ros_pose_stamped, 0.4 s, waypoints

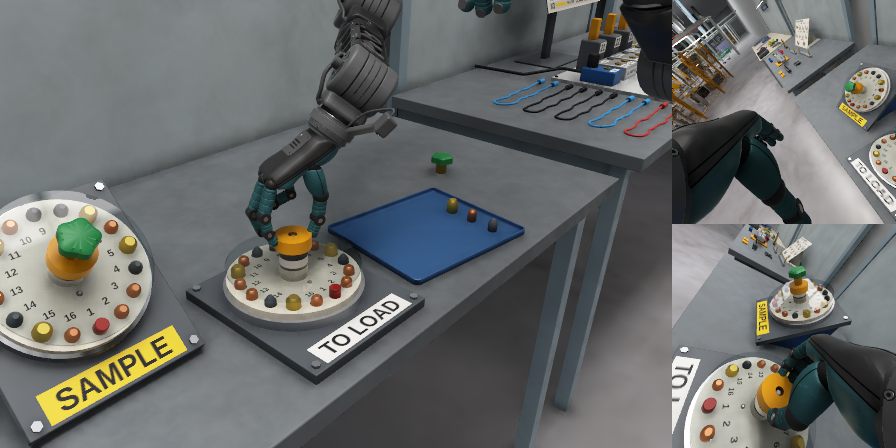R 535 -162 106, 3 3 -100, 89 -45 2, 41, tips 16 18 124, 24 75 125, 6 74 125, -10 43 56. L 499 94 436, 0 0 -100, -100 0 0, 96, tips 15 12 123, 21 -106 124, 4 -106 125, -13 -107 122. Base. Camera 1038 378 507, -65 -60 -47, -68 73 1
right_pose: {position: {x: 0.5348, y: -0.1624, z: 0.1060}, orientation: {x: -0.851, y: -0.525, z: -0.022, w: 0.003}}
right_gripper: {position: 0.0412}
right_thumb: {thumb_x: 0.0156, thumb_y: 0.0181, thumb_z: 0.1241}
right_index: {index_x: 0.0241, index_y: 0.0751, index_z: 0.1252}
right_middle: {middle_x: 0.0064, middle_y: 0.0735, middle_z: 0.1247}
right_ring: {ring_x: -0.0099, ring_y: 0.0429, ring_z: 0.0557}
left_pose: {position: {x: 0.4989, y: 0.0941, z: 0.4358}, orientation: {x: -0.707, y: 0.707, z: 0.000, w: 0.000}}
left_gripper: {position: 0.0960}
left_thumb: {thumb_x: 0.0151, thumb_y: 0.0120, thumb_z: 0.1231}
left_index: {index_x: 0.0211, index_y: -0.1057, index_z: 0.1242}
left_middle: {middle_x: 0.0040, middle_y: -0.1062, middle_z: 0.1253}
left_ring: {ring_x: -0.0125, ring_y: -0.1069, ring_z: 0.1215}
base: {forward: 0.0000, left: 0.0000, turn_left: 0.000}

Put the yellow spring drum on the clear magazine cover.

right_pose: {position: {x: 0.5346, y: -0.1623, z: 0.0963}, orientation: {x: -0.851, y: -0.525, z: -0.023, w: 0.003}}
right_gripper: {position: 0.0263}
right_thumb: {thumb_x: 0.0170, thumb_y: 0.0378, thumb_z: 0.1200}
right_index: {index_x: 0.0229, index_y: 0.0631, index_z: 0.1229}
right_middle: {middle_x: 0.0063, middle_y: 0.0658, middle_z: 0.1228}
right_ring: {ring_x: -0.0099, ring_y: 0.0429, ring_z: 0.0556}
left_pose: {position: {x: 0.4988, y: 0.0940, z: 0.4356}, orientation: {x: -0.707, y: 0.707, z: 0.000, w: 0.000}}
